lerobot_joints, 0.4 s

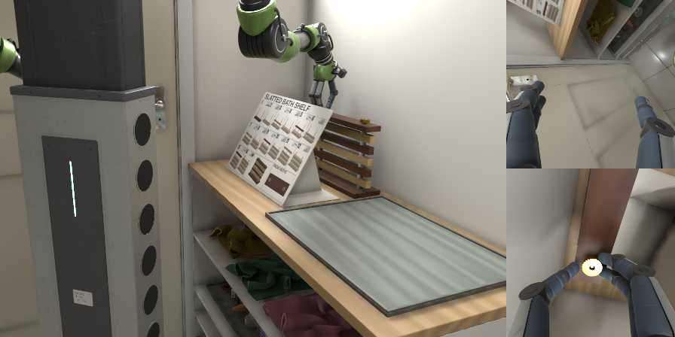R joints 11 23 74 -14 -59 -158, 658 -358 233, 0 0 -100, -87 50 0, 27, tips 0 -25 145, 12 19 147, -12 19 147. L joints -9 -48 111 0 -53 -1, 237 193 118, 75 -13 -64, -63 11 -77, 126, tips 0 75 145, 12 -74 147, -12 -74 147. Torso joints 843. Base. Camera -930 -583 475, 92 27 -28, 29 -96 2
{"right_j1.pos": 11.0, "right_j2.pos": 23.0, "right_j3.pos": 73.5, "right_j4.pos": -14.3, "right_j5.pos": -58.9, "right_j6.pos": -157.8, "right_grip.pos": 21, "right_thumb_x.pos": 0.0, "right_thumb_y.pos": -24.9, "right_thumb_z.pos": 145.4, "right_index_x.pos": 11.5, "right_index_y.pos": 19.5, "right_index_z.pos": 147.1, "right_middle_x.pos": -11.5, "right_middle_y.pos": 19.0, "right_middle_z.pos": 147.2, "left_j1.pos": -9.4, "left_j2.pos": -48.0, "left_j3.pos": 110.7, "left_j4.pos": 0.3, "left_j5.pos": -52.6, "left_j6.pos": -0.6, "left_grip.pos": 100, "left_thumb_x.pos": 0.0, "left_thumb_y.pos": 75.1, "left_thumb_z.pos": 145.5, "left_index_x.pos": 11.5, "left_index_y.pos": -74.0, "left_index_z.pos": 146.6, "left_middle_x.pos": -11.5, "left_middle_y.pos": -74.0, "left_middle_z.pos": 146.6, "t1.pos": 843.5, "forward.pos": 0.0, "left.pos": 0.0, "turn_left.pos": 0.0}

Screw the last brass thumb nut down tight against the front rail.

{"right_j1.pos": 6.8, "right_j2.pos": 30.6, "right_j3.pos": 61.3, "right_j4.pos": -38.5, "right_j5.pos": -80.4, "right_j6.pos": -105.0, "right_grip.pos": 2, "right_thumb_x.pos": 0.0, "right_thumb_y.pos": 4.7, "right_thumb_z.pos": 131.2, "right_index_x.pos": 11.5, "right_index_y.pos": -3.6, "right_index_z.pos": 136.9, "right_middle_x.pos": -11.5, "right_middle_y.pos": -3.2, "right_middle_z.pos": 136.2, "left_j1.pos": -9.5, "left_j2.pos": -48.0, "left_j3.pos": 110.7, "left_j4.pos": 0.3, "left_j5.pos": -52.6, "left_j6.pos": -0.6, "left_grip.pos": 100, "left_thumb_x.pos": 0.0, "left_thumb_y.pos": 75.2, "left_thumb_z.pos": 145.4, "left_index_x.pos": 11.5, "left_index_y.pos": -74.1, "left_index_z.pos": 146.5, "left_middle_x.pos": -11.5, "left_middle_y.pos": -74.1, "left_middle_z.pos": 146.5, "t1.pos": 843.5, "forward.pos": -0.1, "left.pos": 0.0, "turn_left.pos": 0.0}
